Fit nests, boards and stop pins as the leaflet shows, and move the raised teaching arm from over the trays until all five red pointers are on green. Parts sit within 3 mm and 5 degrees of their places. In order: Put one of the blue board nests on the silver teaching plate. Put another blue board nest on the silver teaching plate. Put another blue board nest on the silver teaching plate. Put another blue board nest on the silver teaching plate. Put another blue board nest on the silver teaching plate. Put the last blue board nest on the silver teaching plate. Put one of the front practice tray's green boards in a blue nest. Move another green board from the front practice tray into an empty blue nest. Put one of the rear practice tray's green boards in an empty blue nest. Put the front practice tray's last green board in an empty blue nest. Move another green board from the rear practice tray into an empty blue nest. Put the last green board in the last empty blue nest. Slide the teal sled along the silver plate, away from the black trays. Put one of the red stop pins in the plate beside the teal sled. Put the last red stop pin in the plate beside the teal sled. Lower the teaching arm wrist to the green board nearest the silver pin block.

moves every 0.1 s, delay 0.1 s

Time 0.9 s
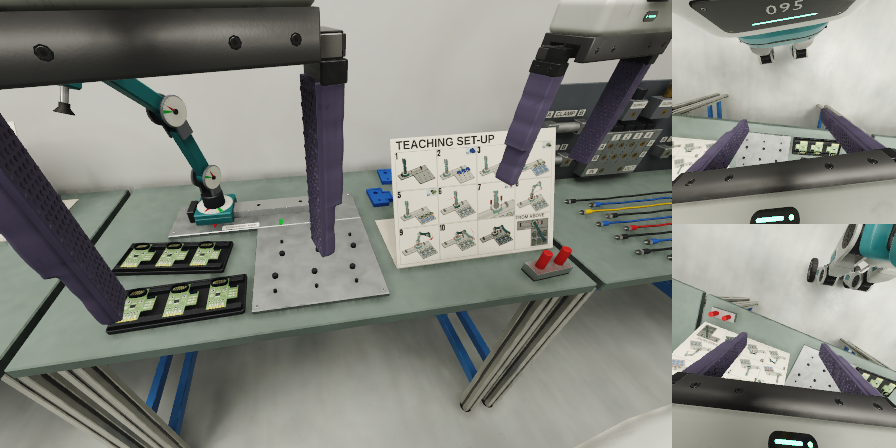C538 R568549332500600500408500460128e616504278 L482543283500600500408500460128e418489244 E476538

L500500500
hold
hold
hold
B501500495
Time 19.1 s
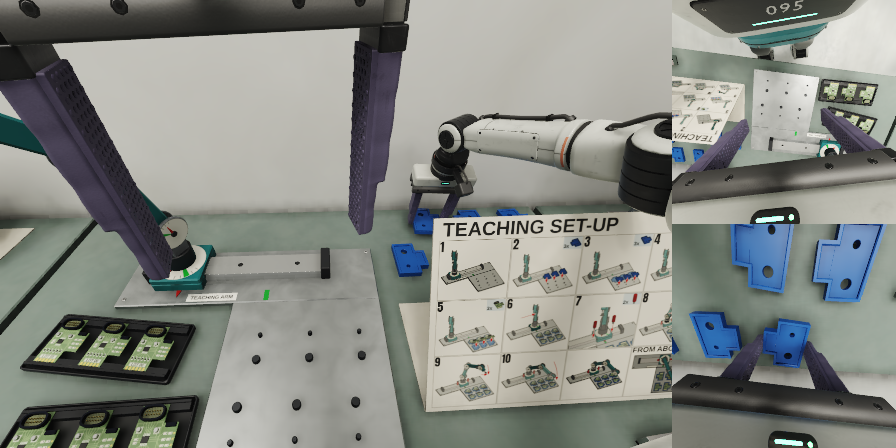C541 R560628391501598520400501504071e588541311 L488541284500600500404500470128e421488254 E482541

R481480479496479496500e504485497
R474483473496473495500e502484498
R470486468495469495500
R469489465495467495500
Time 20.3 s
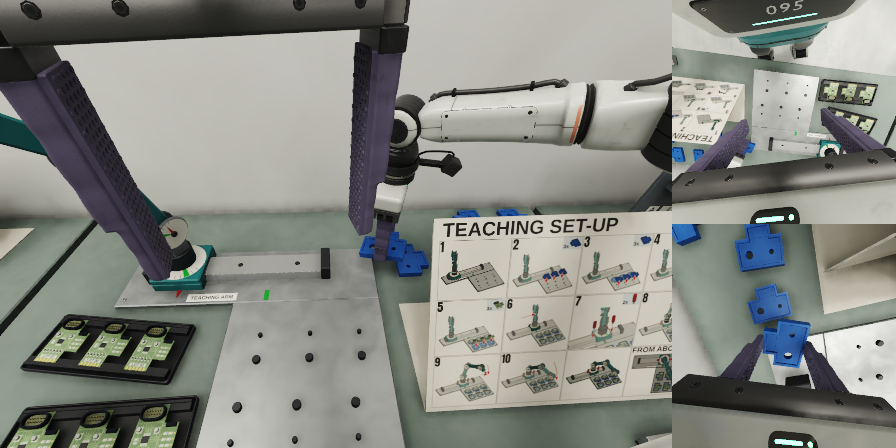C541 R524613352501600504473504404071e586530311 L488541284500600500404500470128e421488254 E482541

R466498465495467500500e481496505
R466499467495466501500
R464500469495466501500
R463504470495467502500
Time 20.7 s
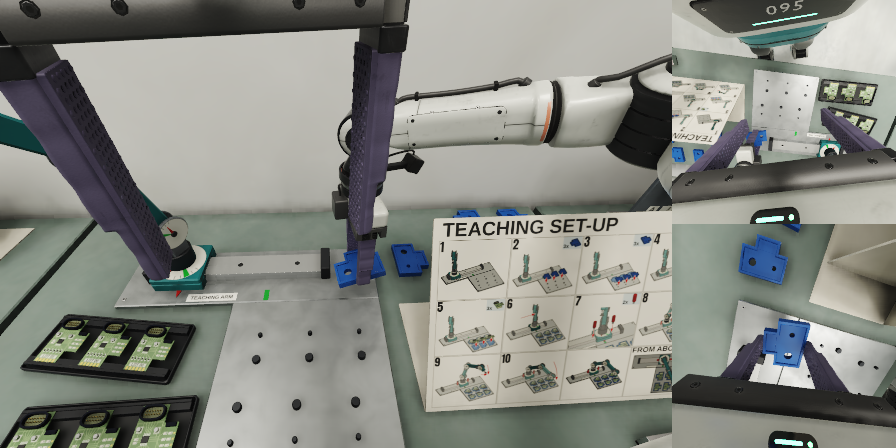C541 R509612337501600497524497403071e578529314 L488541284500600500404500470128e421488254 E482541

R462506472496467502500e470505505
R461507474496467503500e467506504
R460508475495467504500e466510503
R460509475495466505500e464514502
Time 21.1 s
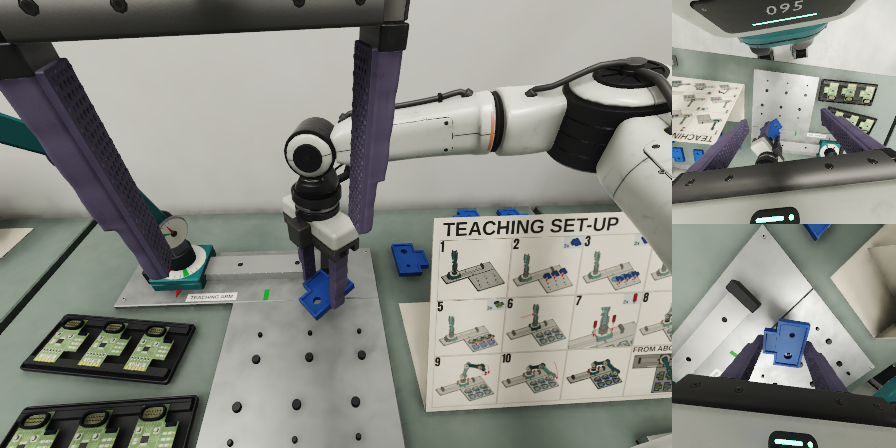C541 R493614325502600491569492428071e564532316 L488541284500600500404500470128e421488254 E482541

R461510475496466505500e466513499
R461512476496467505500e464515497 Le500500499
R462513478496469505500e465516495
R469513482496474505500e471515495
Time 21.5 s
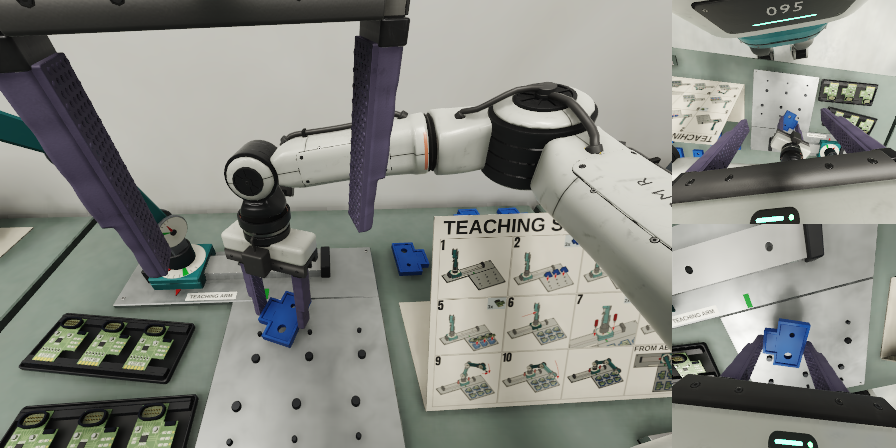C541 R475618314502599484596494472071e548538316 L488541284500600500404500470128e421487254 E482541

R477514486497480504500e479512495
R487510493499488503500e489507497
R495507497
R499502500500499501500
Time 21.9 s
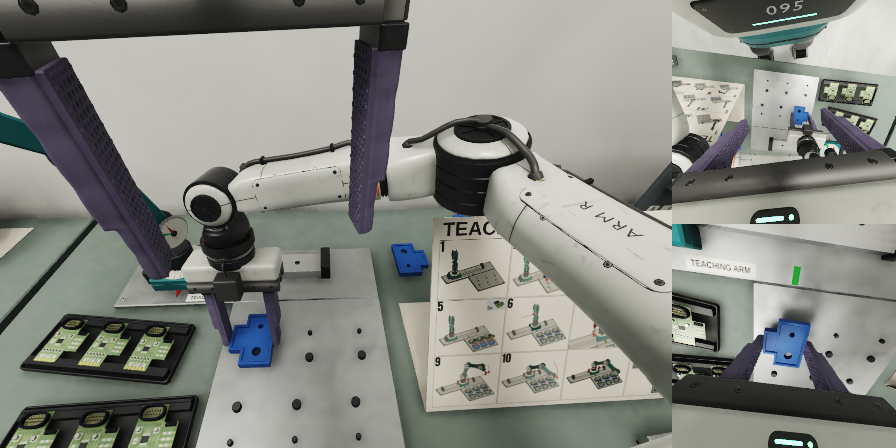C541 R465624308502598481600499502071e537543314 L488541285500600500404500470128e421487254 E482541

R500500500
hold
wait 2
R499500499
R498500498
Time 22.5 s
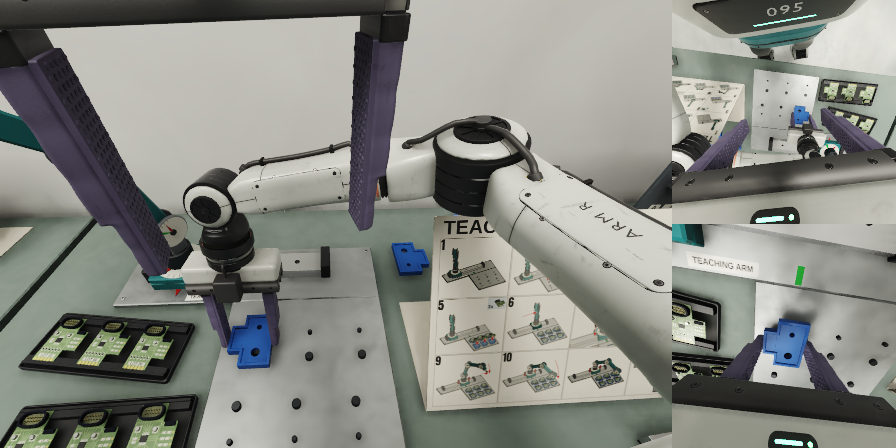C541 R464624308501598481600500503071e537543314 L489540284500600500404500470128e421487254 E482541

R498501498
R500502499
R500504500
R500505500
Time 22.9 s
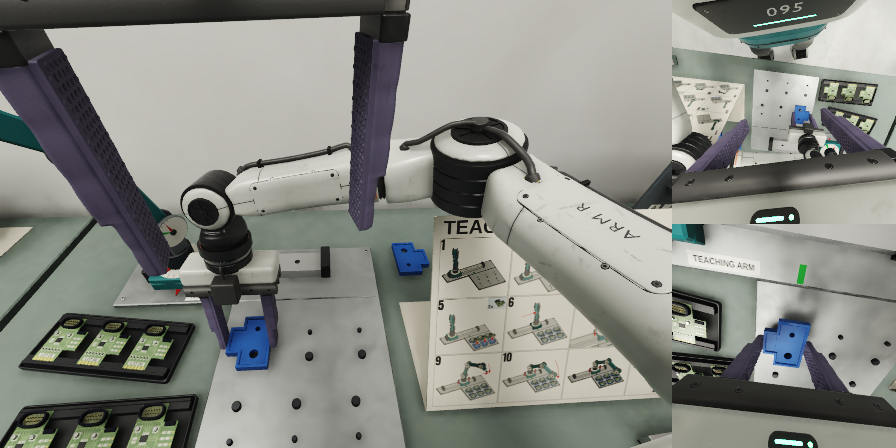C541 R464625307501598481600500503071e537543314 L488540284500600500404500470128e421487254 E482541

R500505500
R500504500
R500503500
R500503500
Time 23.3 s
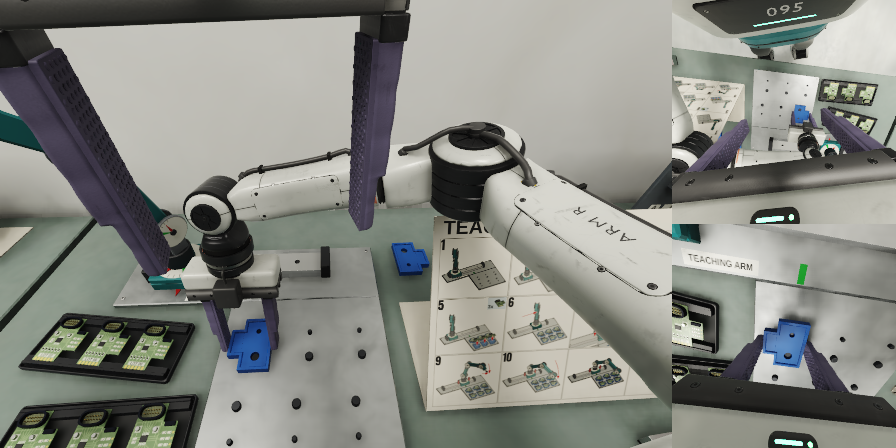C541 R464627307501598480600500503071e536545314 L488540284500600500404500470128e421487254 E482541

hold
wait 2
R500501500500500500510
R500501500500500500507
hold
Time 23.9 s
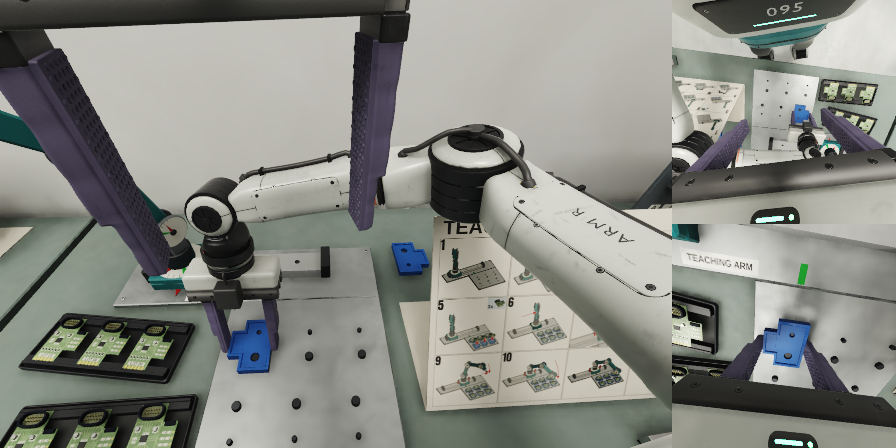C541 R464627307501598480600500503071e536545314 L488540284500600500404500470128e421487254 E482541

hold
hold
hold
hold
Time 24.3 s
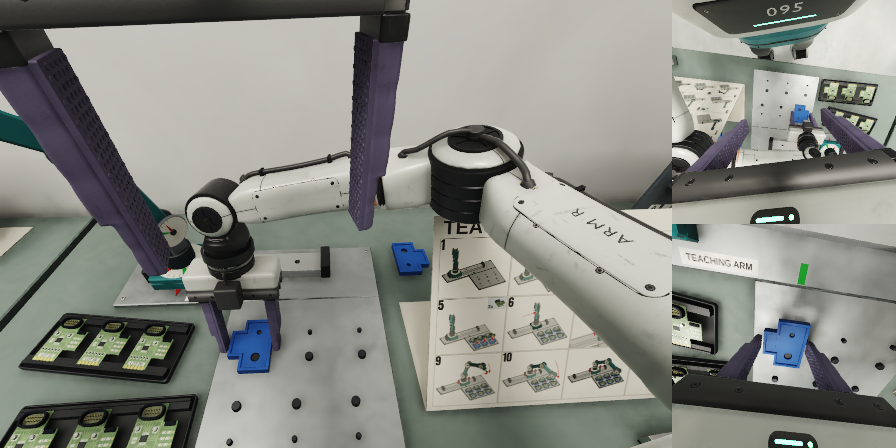C541 R464627307501598480600500503078e536545314 L488540284500600500404500470128e421487254 E482541

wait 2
R500495500 L493502499
R501490500 L483504498
R503483502500502499500 L470507497
R506477505501505499510 L459509496
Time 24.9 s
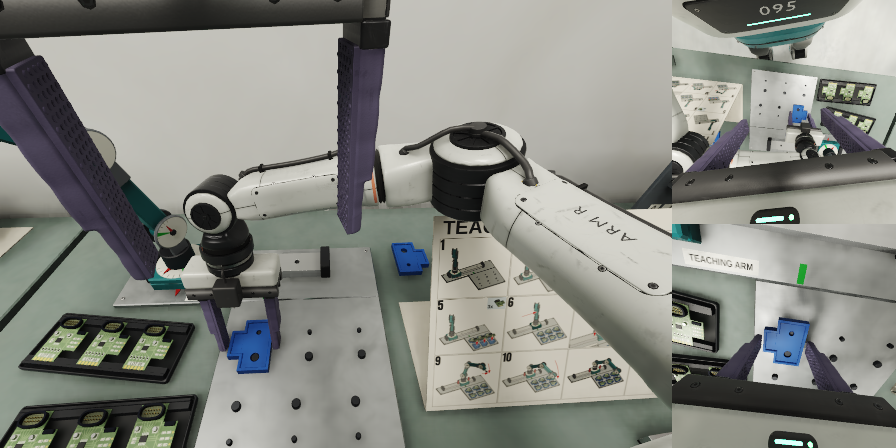C541 R464625307501598480600500503078e537543314 L483541284500600500404500471128e414489252 E482541

R517478512502512498500e519482505 L452511495e460512483
R529482519503520496500e529482506 L450512494e460513479
R540487526503527495500e537484506 L450512494e462516478
R546490530503532495500e543486504 L450511494e464519478
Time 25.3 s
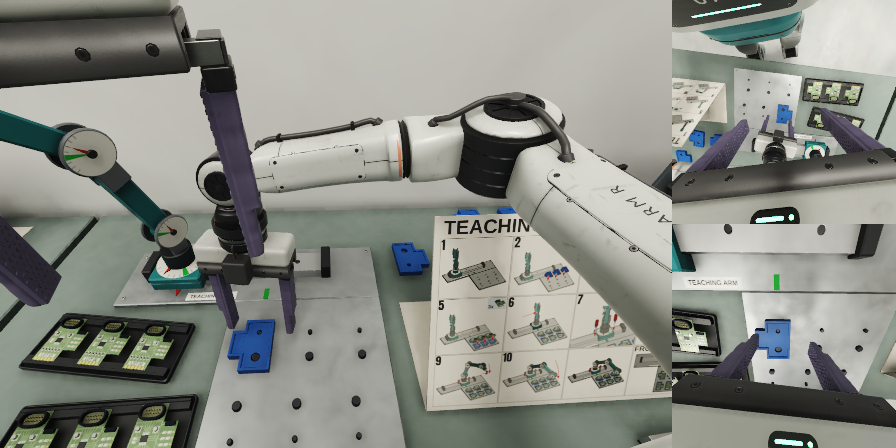C541 R472616312501599483599497485088e545537316 L465546282501600501404501471128e401494246 E482541

R547491532504533496500e544487501 L450511494e467520476
R547492532504533496500e542489499 L450512494e469521475
R547493533504533496500e539491496 L450512494e472522474
R548496533504533496500e537493494 L451512495e475522473
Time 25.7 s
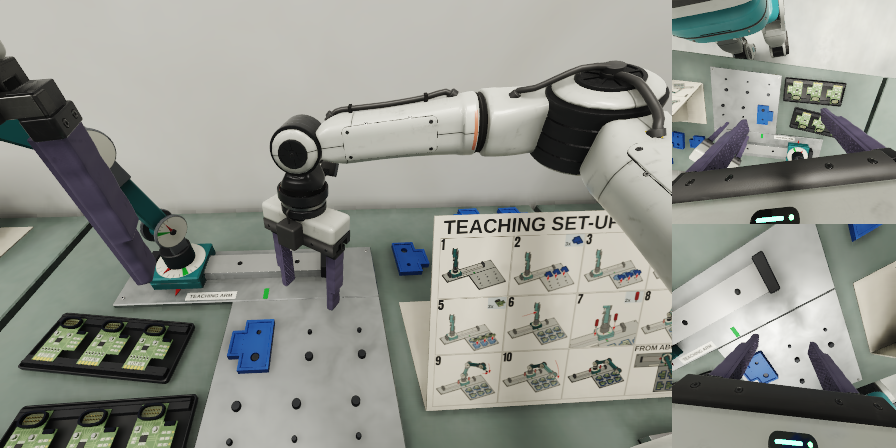C541 R492612326499599489579494439088e564532316 L443551280501600501404501471128e385503235 E482541

R547498533504533497500e535495493 L452511495e479521474
R547500534504533497500e532497492 L456510495e483519476
R547502535504533498500e531500491 L467508496
R547504535505534499500e528501491 L478505497
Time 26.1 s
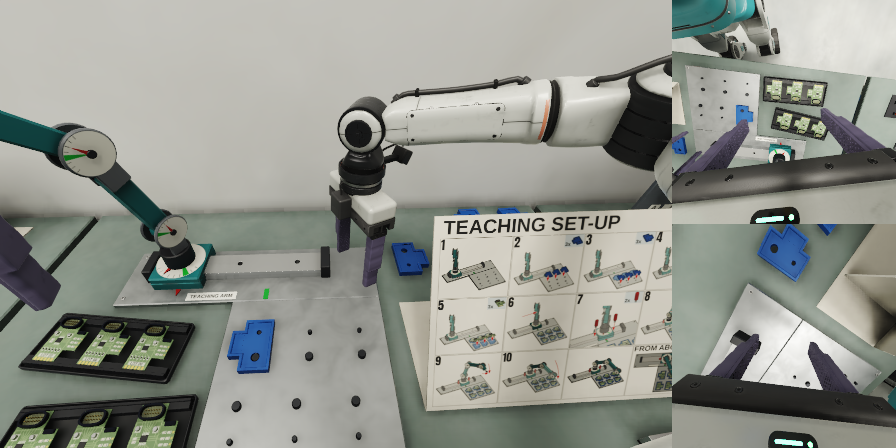C541 R513611340500600495539496408088e580529313 L422556278501600500404501471128e375512224 E482541

R547504534505534499500 L490502499
R547504533504533500500
R547505533504533501500
R548506533504533501500e518502491
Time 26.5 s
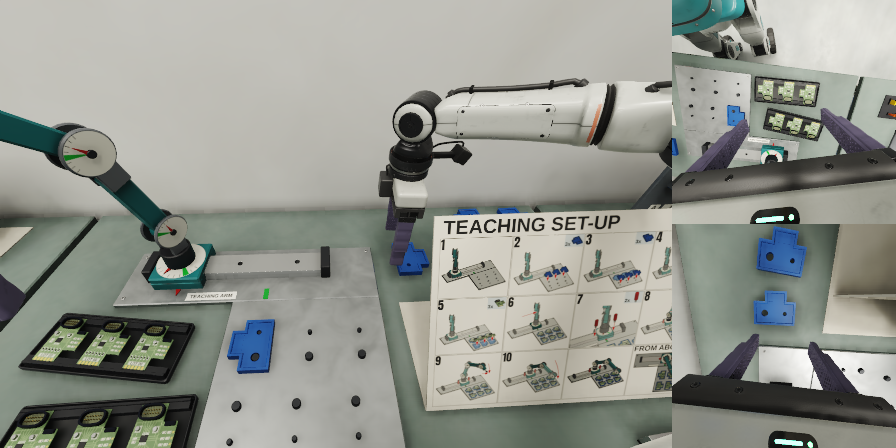C541 R534613355499600502489502401088e592531309 L417557277501600500404501470128e373515220 E482541

R548506532504533502500
R547505532505533502500
R547506532505533503500
R547507533505533503500
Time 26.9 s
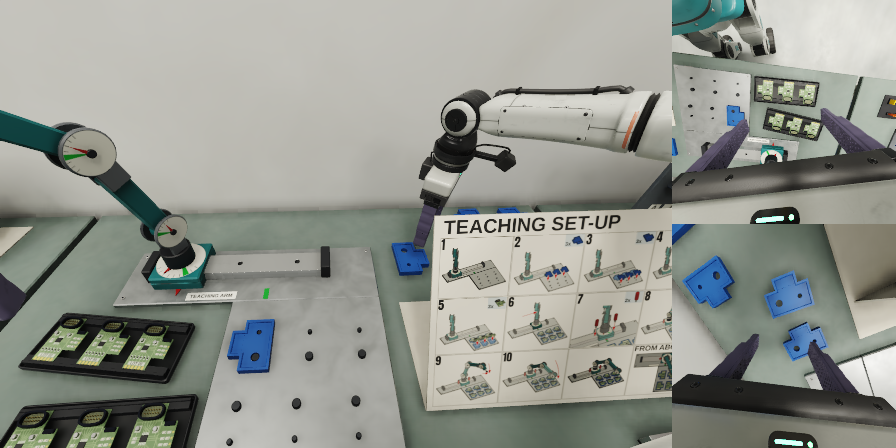C541 R555615369499600508441506419088e600533305 L417557277500600500404500470128e373515221 E482541

R547509532504533504500e504507498
R546510532504533505500e500508501
R544512531504531505500e496509503
R540513529504529504500
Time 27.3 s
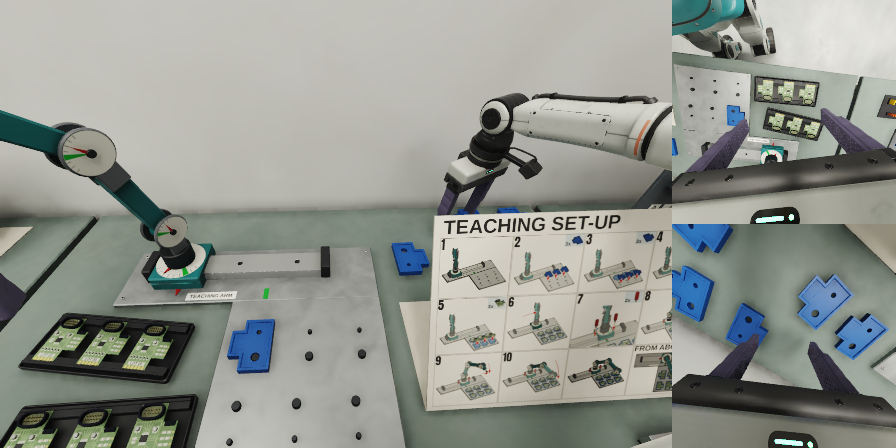C541 R576619383498599515409505459088e602537304 L417557277500600500404500470128e373515221 E482541

R530511522504522503500
R518507514503514502500
R508503507
R502501503501501500500
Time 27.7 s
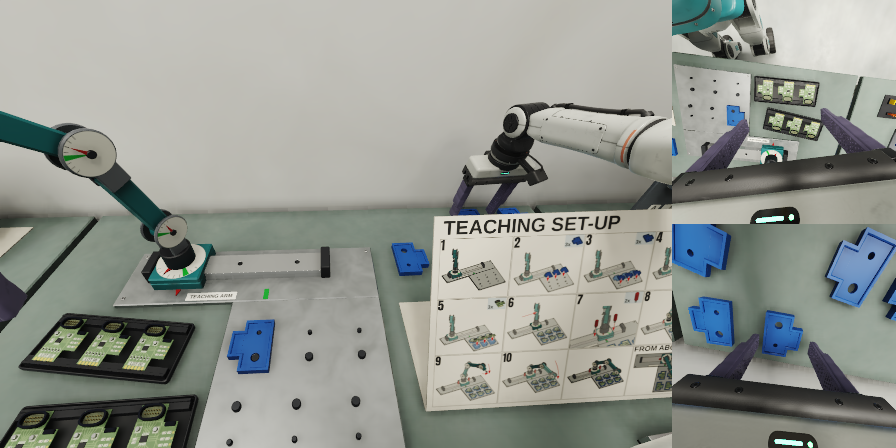C541 R589624393499598520400500492088e599541306 L417558277500600500404500470128e373515220 E482541

hold
hold
hold
R499502500
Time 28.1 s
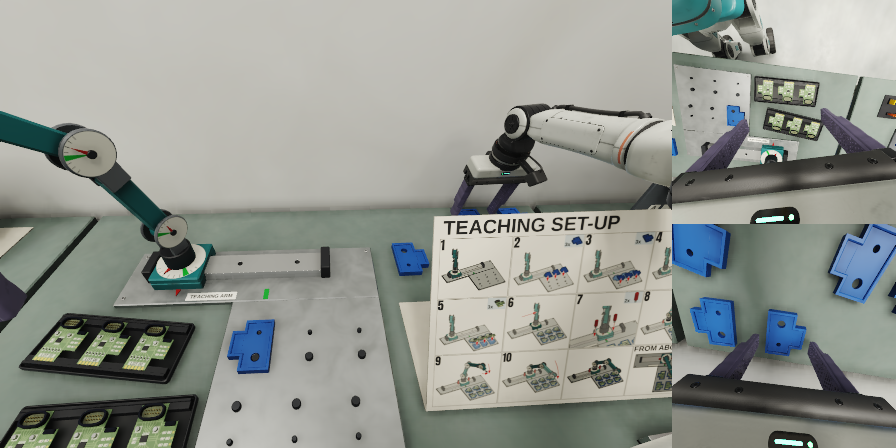C541 R590624393499598520400500493088e598542307 L417557277500600500404500470128e373515220 E482541

R499504499
R499507499
R500510499
R500511499
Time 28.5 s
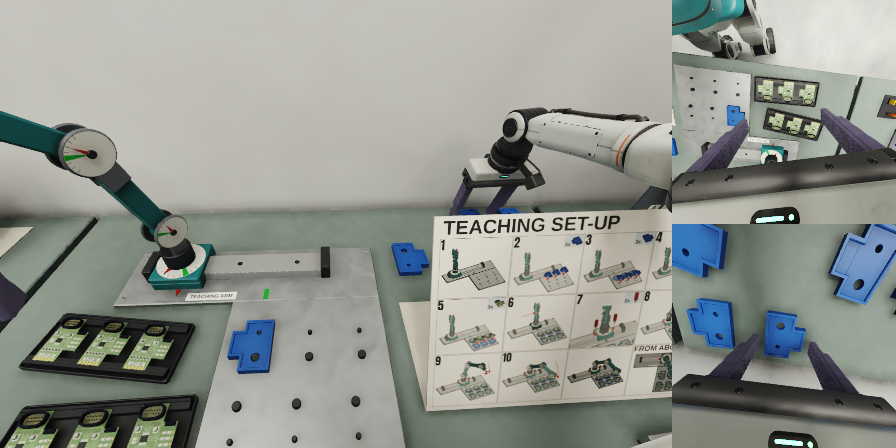C541 R590627393499598520400500493088e598543307 L417557277500600500404500470128e373515221 E482541

R500509500
R500507500
R500505500
hold
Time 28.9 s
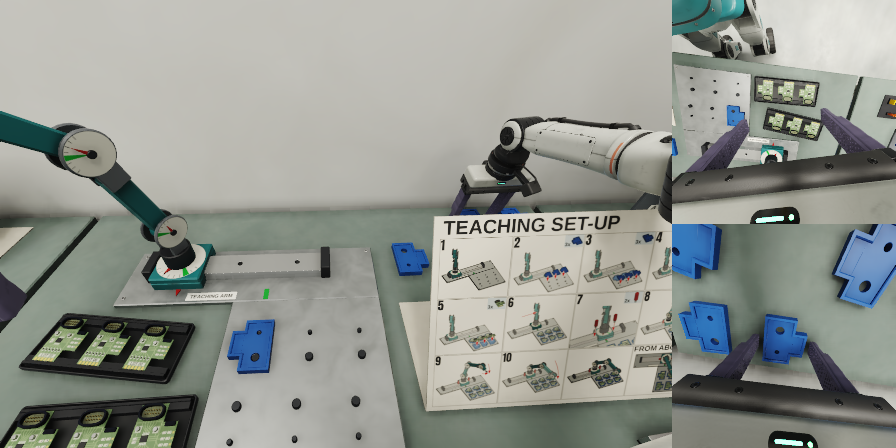C541 R590630393499598520400500493088e598545307 L417558277500600500404500470128e373515220 E482541

hold
R500500500500500500460
R500500500500500500460
R500500500500500500460
hold
R500500500500500500460
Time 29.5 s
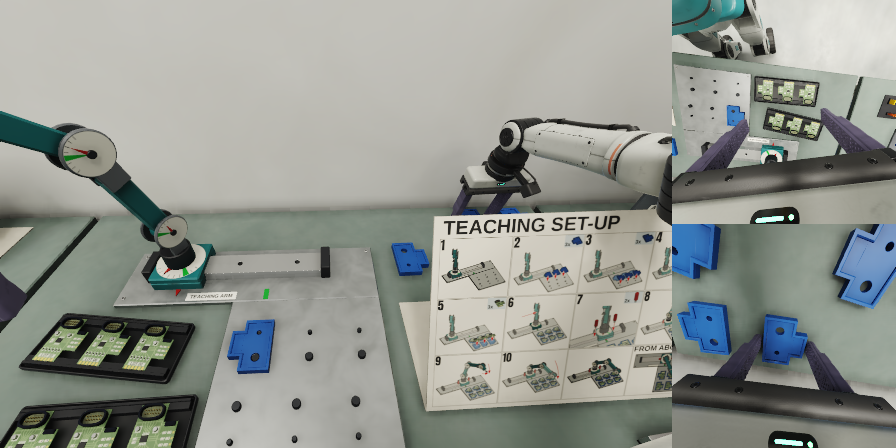C541 R590630393499598520400500493071e598545307 L417558277500600500404500470128e373515220 E482541

R500500500500500500490
R500500500500500500490
R500500500500500500490
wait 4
R500497500
R499492500
R497486499
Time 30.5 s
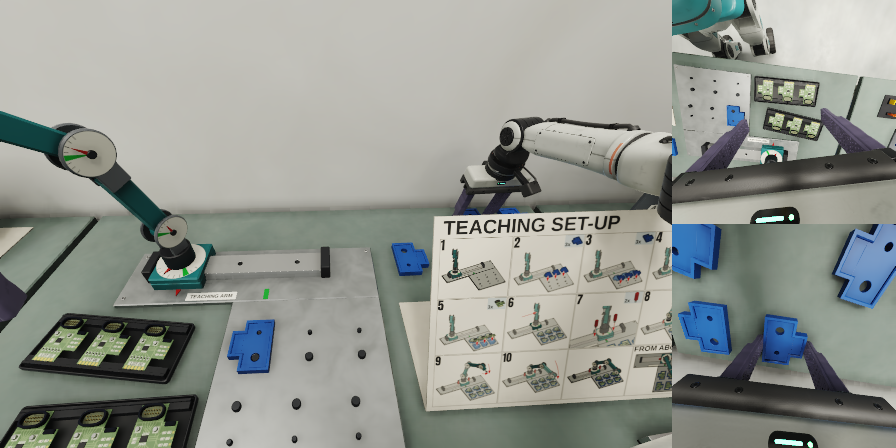C541 R590630393499598520400500493071e598545307 L417558277500600500404500470128e373515220 E482541

R493482496
R482479492
R470479487e506482496
R458481483
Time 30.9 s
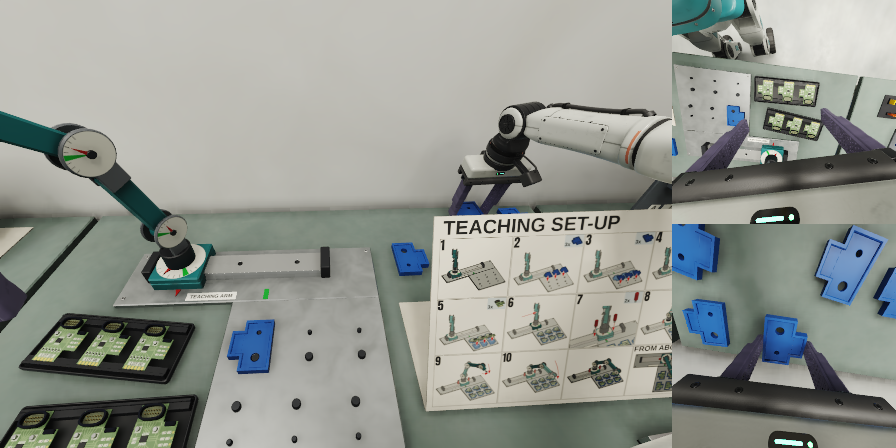C541 R584621391499598521400500493071e600541305 L417557277500600500404500470128e373515220 E482541

R452483481499501500500
R449485480
R448487480e491489504
R448489480e488488505
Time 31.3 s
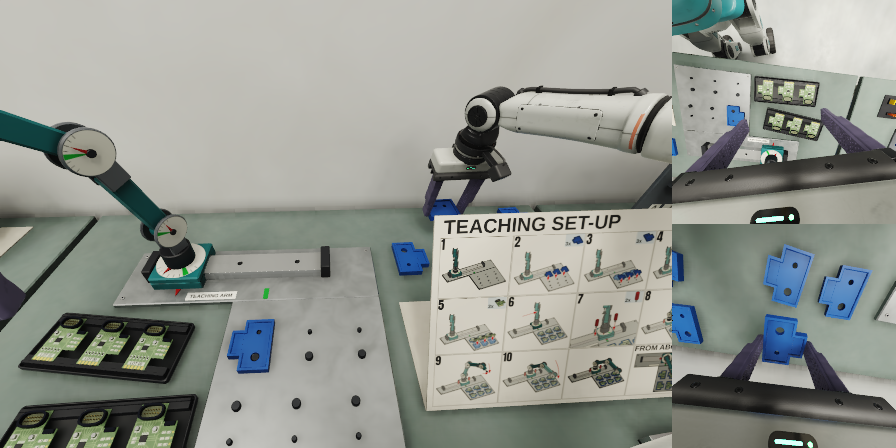C541 R563614382500598520400501494071e600534305 L417557277500600500404500470128e373515221 E482541

R448491479e484489507
R448492478e482491508
R449492477500501501500e481492508
R450493475e479491508
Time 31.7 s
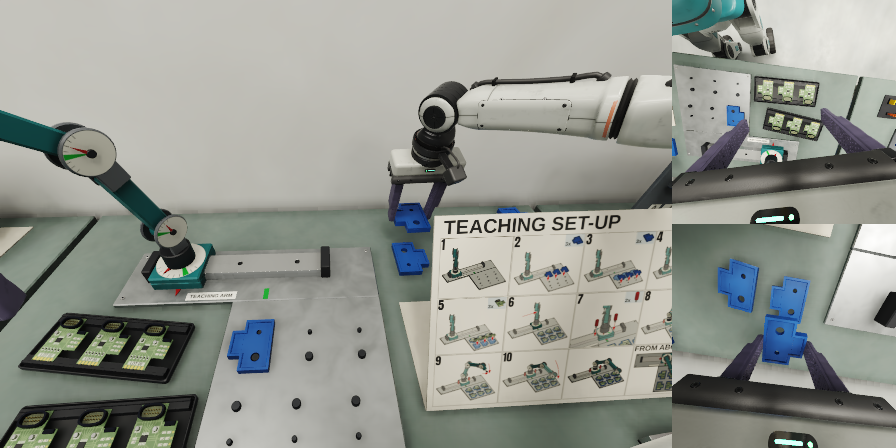C541 R540610373500598520400501494071e594529308 L417557277500600500404500470128e373515221 E482541

R452495472e478490507
R455497467
R459498462
R464500457
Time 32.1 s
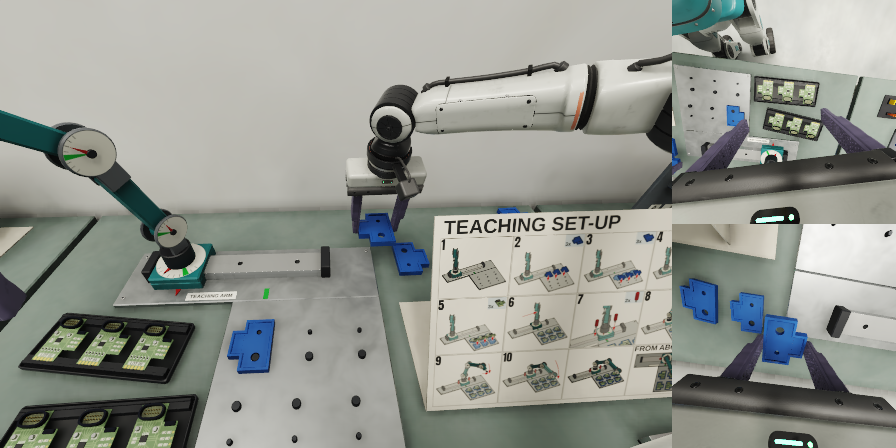C541 R519608360499598521400500495071e585525311 L417557277500600500404500470128e373515220 E482541

R468502454499501500500
R471505452e482492503
R473507452
R473511452
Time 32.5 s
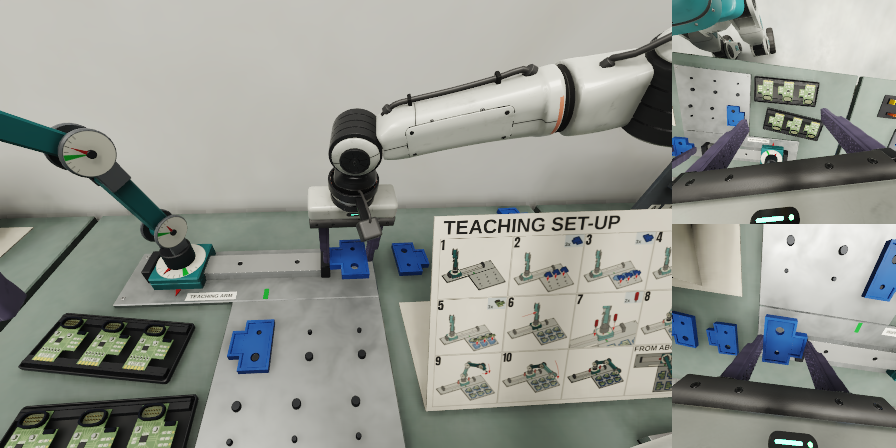C541 R505610340500598521400501496071e577522312 L417557277500600500404500470128e373515221 E482541

R473515452
R472518455
R473520458e463505503
R477520465
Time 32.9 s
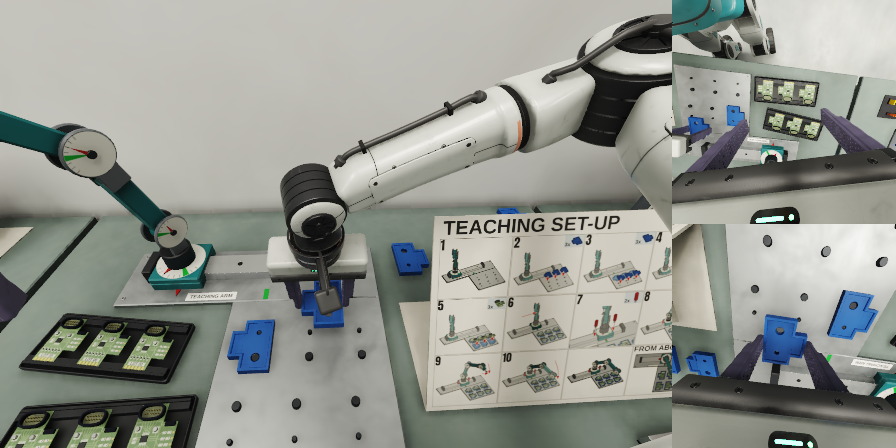C541 R493617320500598520400501496071e565523315 L417558277500600500404500470128e373515221 E482541

R483518473500501501500
R491512485
R497507495500500500500
R499503499
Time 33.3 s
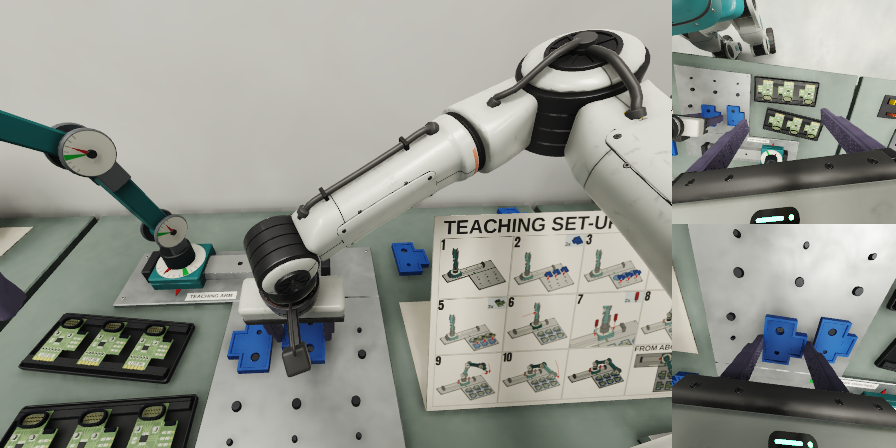C541 R487623310500598521400500497071e553526315 L417557277500600500404500470128e373515221 E482541

hold
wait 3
R500500499
hold
R499501499
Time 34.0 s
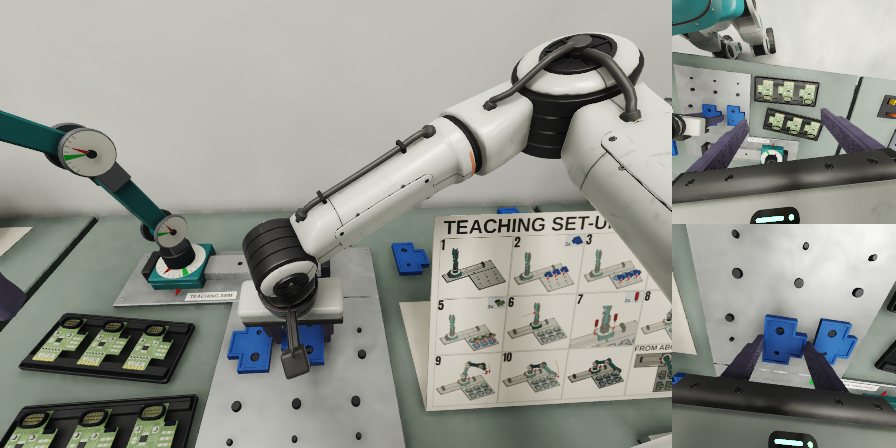C541 R487624310500598520400500497071e552526315 L417557277500600500404500470128e373515220 E482541

R500503499
R500504500
R500504500
R500504500
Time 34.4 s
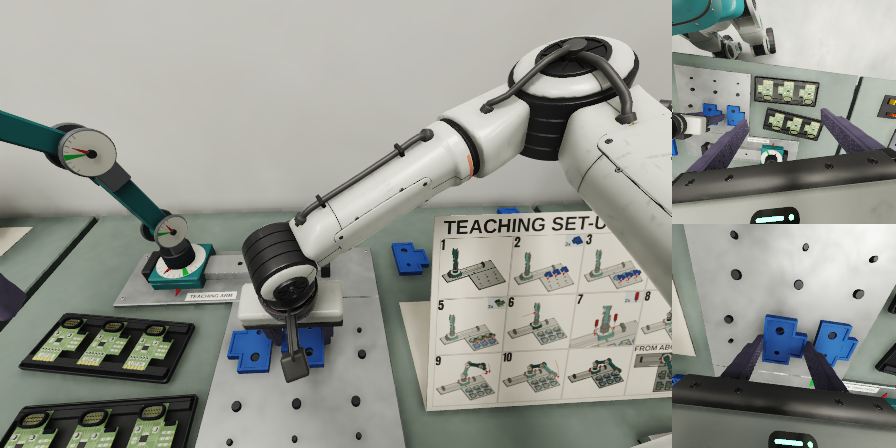C541 R487625309500598520400500497071e552527315 L417557277500600500404500470128e373515221 E482541

R500505500
R500505500
R500503500
hold
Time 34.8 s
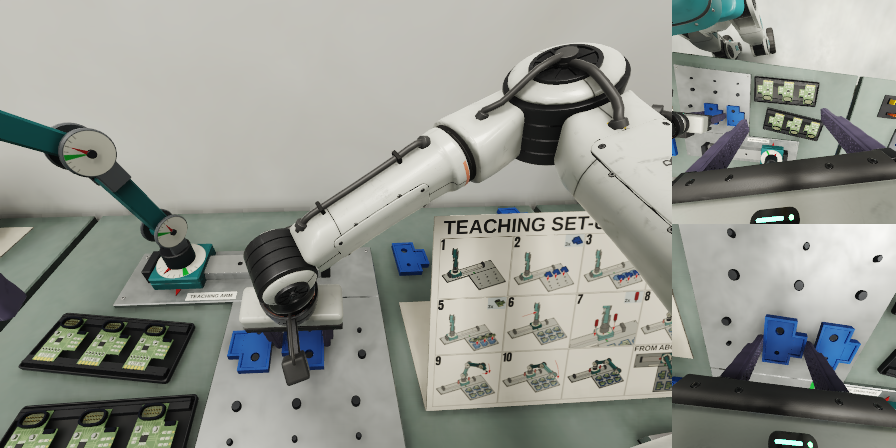C541 R486627309500598520400500497071e551528316 L417557277500600500404500470128e373515221 E482541

hold
hold
R500501500500500500510
R500501500500500500507
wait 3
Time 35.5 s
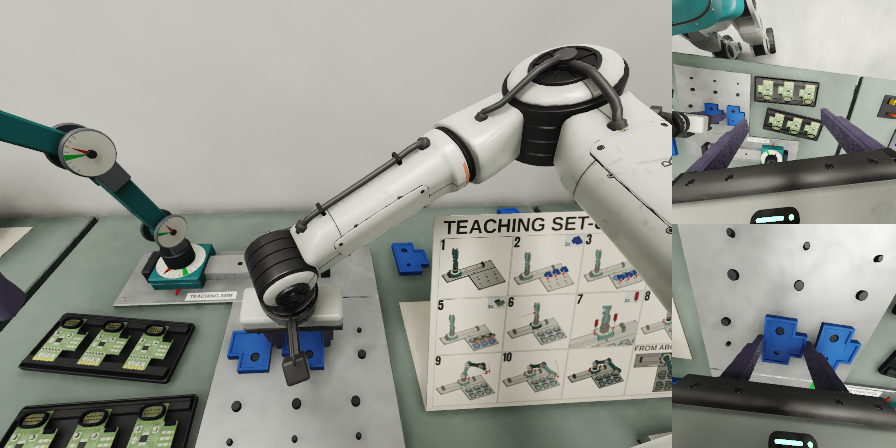C541 R486627309500598520400500497078e551529316 L417557277500600500404500470128e373515221 E482541

hold
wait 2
R500495500
R500490500
R501482502
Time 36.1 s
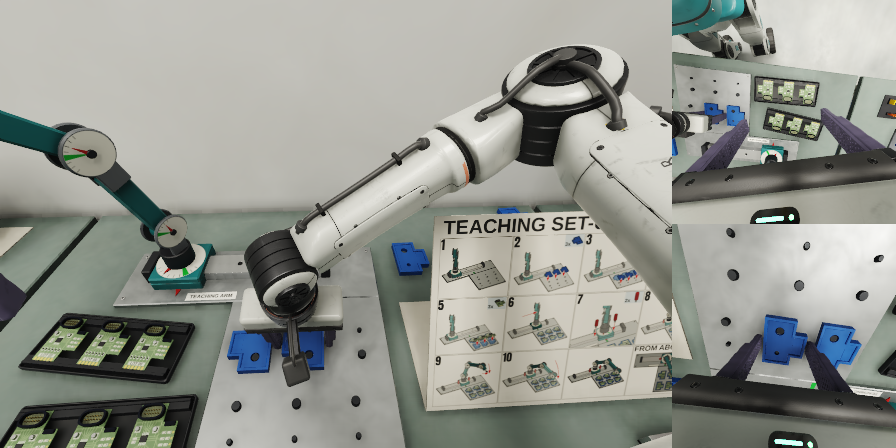C541 R486627309500598520400500497078e552528315 L417557277500600500404500470128e373515220 E482541

R503477505e508483497
R510475513e517483497
R516476522499501500510
R523478532498502500500
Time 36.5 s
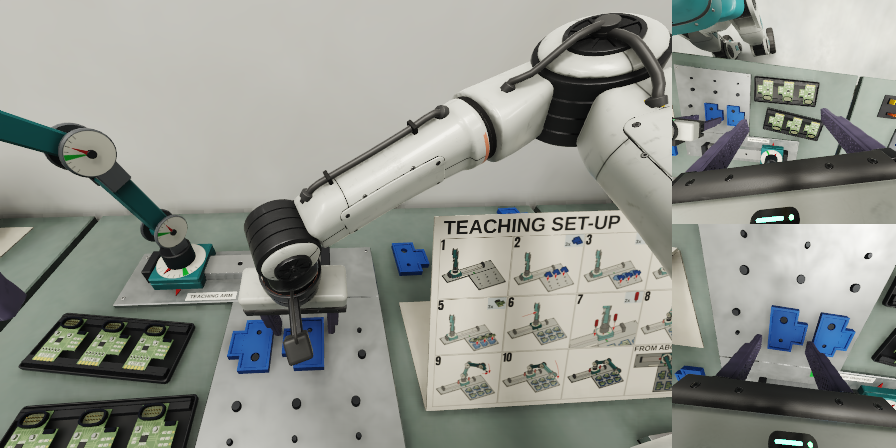C541 R490616313500598520400500497078e560522314 L417557277500600500404500470128e373515221 E482541

R528479538498502500500
R531480539498502500500
R532480537498502500500
R535481535498502500500e533496491
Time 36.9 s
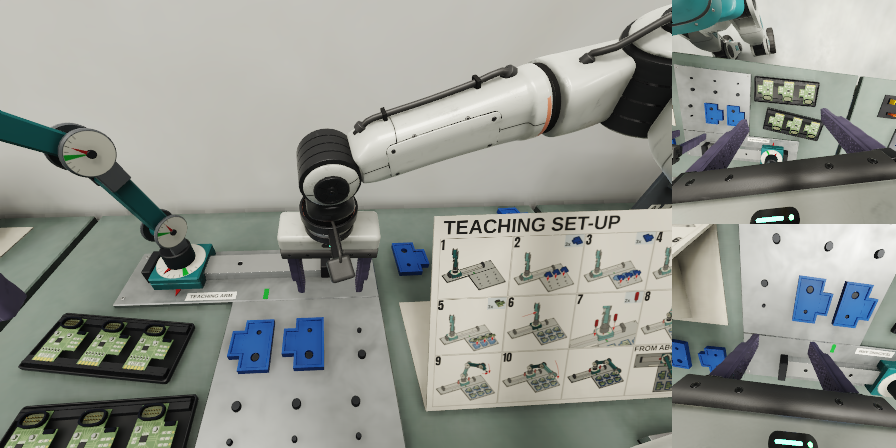C541 R500608327499598518400500500088e572521313 L417557277500600500404500470128e373515220 E482541

R538483532498502500500
R542485529499502500500
R545488526499502499500
R547491522498502499500
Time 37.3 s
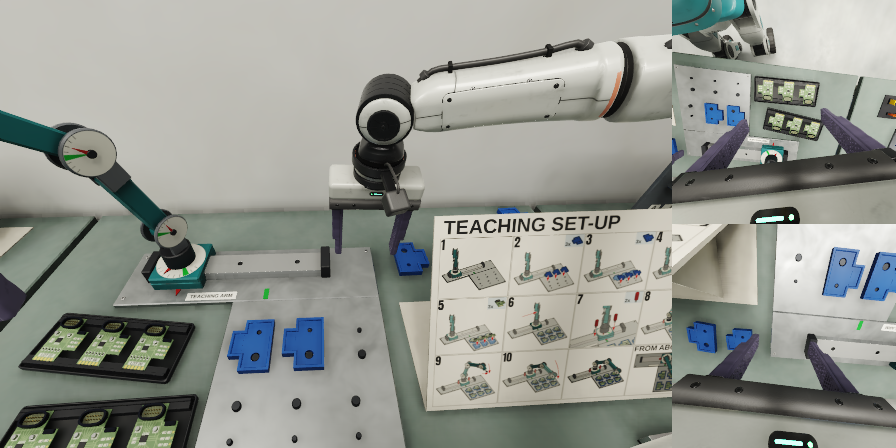C541 R517600341499599514400499502088e588520308 L417557277500600500404500470128e373515220 E482541

R548494520498502500500e530504485
R550499519498502500500e529505484
R550502518499502499500e526508485
R551506516499502499500e523509486
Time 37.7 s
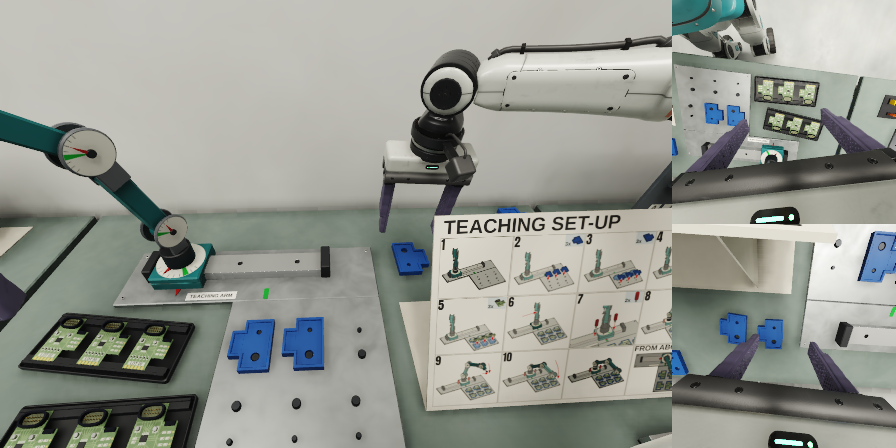C541 R538598350499599511400499505088e601523302 L417557277500600500404500470128e373515221 E482541

R551508515498502499500
R551510513498503500500
R551512512498503500500
R551514510
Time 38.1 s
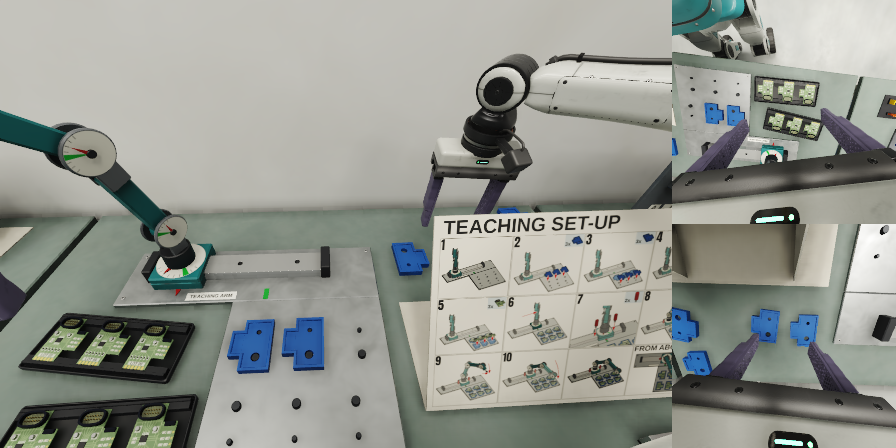C541 R561601357499600508400499508088e611528295 L417557277500600500404500470128e373515220 E482541

R550516509499502499500
R550517507498502499500e510508491
R550517506498502499500e509504490
R550518505499502500500
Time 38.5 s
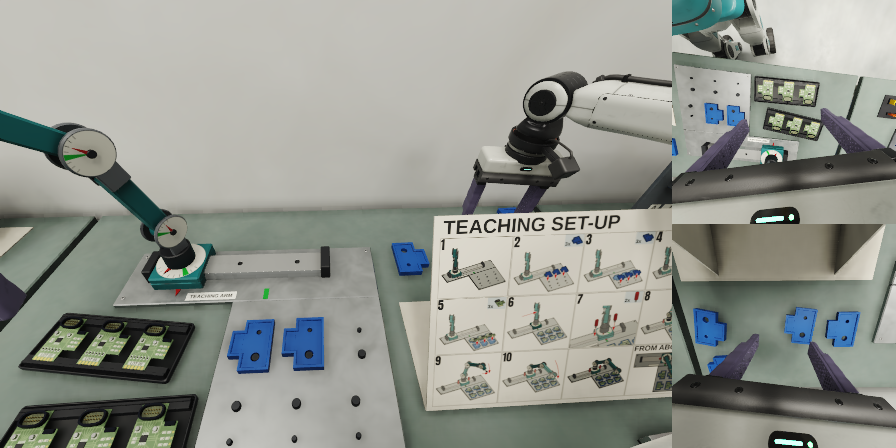C541 R583608360500600505401499511088e617533290 L417557277500600500404500470128e373515220 E482541

R550519504499502500500
R550519503498502499500
R550519503498502499500
R548519503499502499500
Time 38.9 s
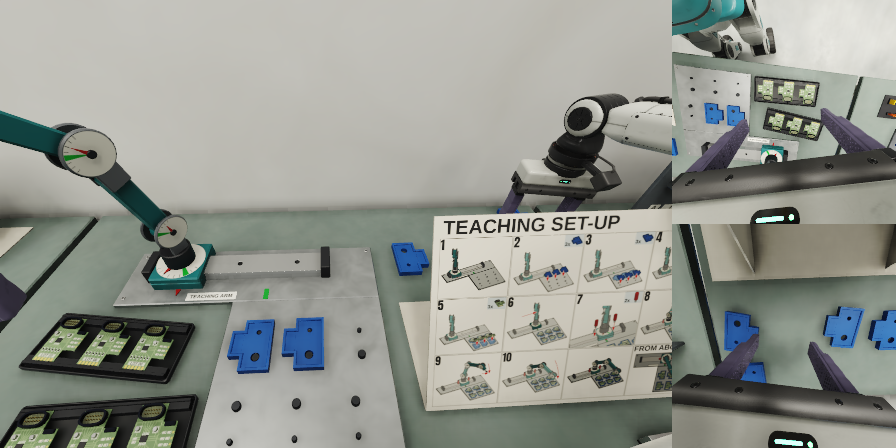C541 R605616362500600503401499514088e620536288 L417557277500600500404500470128e373515220 E482541

R544518502499502499500
R533513502
R521508502500501499500
R510503501
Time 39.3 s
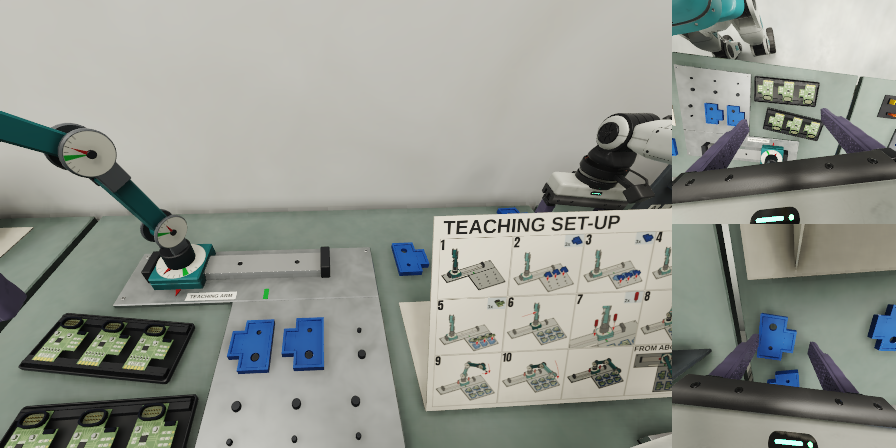C541 R624624363500600501401500517088e619540289 L417557277500600500404500470128e373515220 E482541

hold
R500500500500500500500
hold
hold
hold
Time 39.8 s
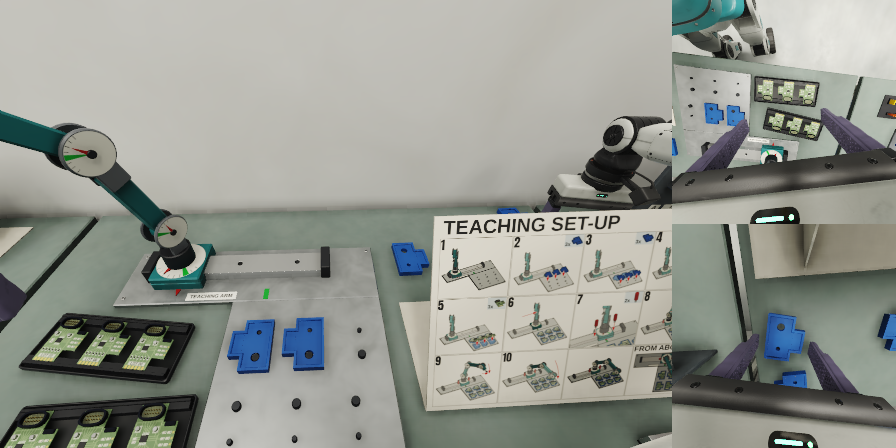C541 R626624363500600500401500517088e618540290 L417557277500600500404500470128e373515220 E482541

R500502500
R500504500
R499507500
R499510500
R500511499e497500503
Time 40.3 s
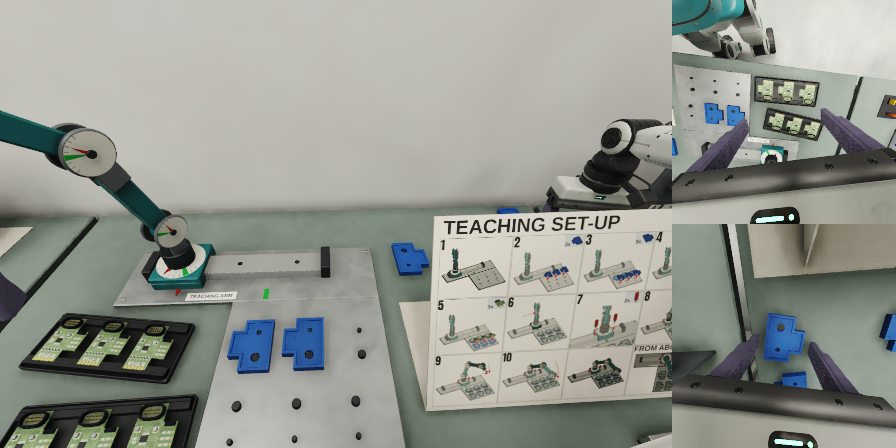C541 R626626363500600501401500517088e618541290 L417557277500600500404500470128e373515221 E482541

R500509500
R500506500
R500505500
hold
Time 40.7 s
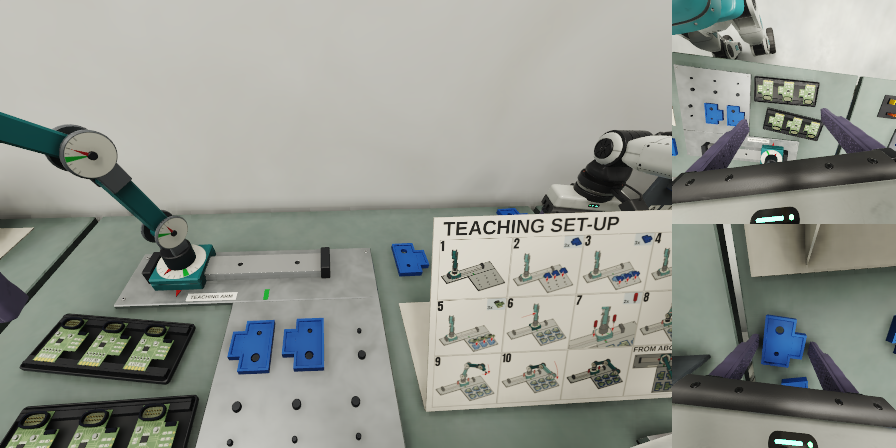C541 R626631363500600500401500517088e617542291 L417558277500600500404500470128e373515220 E482541

hold
R500500500500500500460
R500500500500500500460
R500500500500500500460
hold
